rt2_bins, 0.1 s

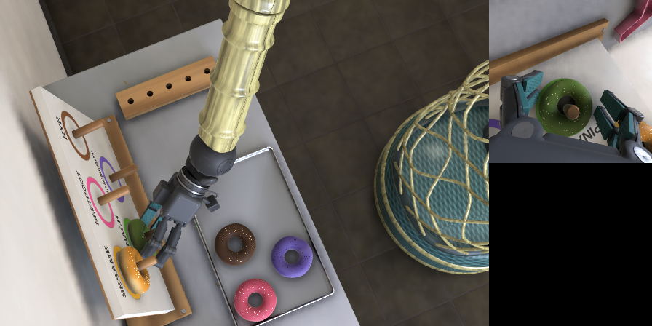R 958 5 103, 72 44 -53, 9 71 70, 98. Camera 843 234 1428, -8 -24 -97, -95 32 0

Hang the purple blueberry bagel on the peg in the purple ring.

0 120 127 129 128 128 128 33
